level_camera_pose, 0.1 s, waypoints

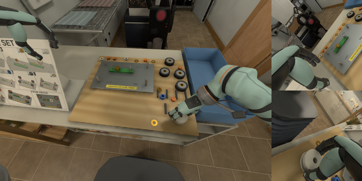R 161 394 147, 1 100 1, -98 1 -19, 41, tips 12 10 104, 18 63 105, 4 63 106. L -256 165 259, 0 100 0, -29 0 -96, 42, tips 12 -12 104, 17 -66 105, 3 -67 105. Base. Head 7 42. Camera 446, -2 82 57, 100 3 0
R540598287501600501402501481041t500500500i500500500m500500500 L436541315500600500471500404042t500500500i500500500m500500500 B500500500 E500500

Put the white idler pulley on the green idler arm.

R534594295500600500402500479026t501510499i500493499m500494499 L436541315500600500472500404042i500501500m500501500 B500500499 E498501
